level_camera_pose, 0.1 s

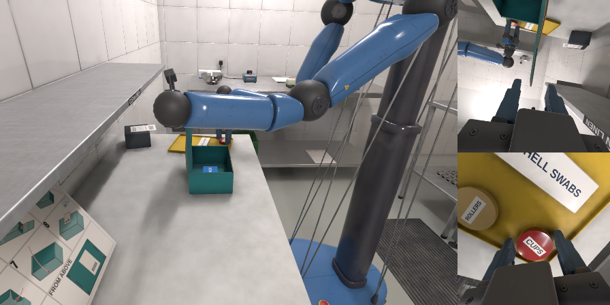R -9 513 1228, 1 100 0, -61 0 79, 64. L -122 241 739, -6 36 93, -100 0 -6, 40. Base. Camera 1387, 1 43 90, 100 -3 0
R498628557501600500439500579064 L469560435494536593400500494040 B500500500

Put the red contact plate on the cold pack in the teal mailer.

R498629557500600500439500579064
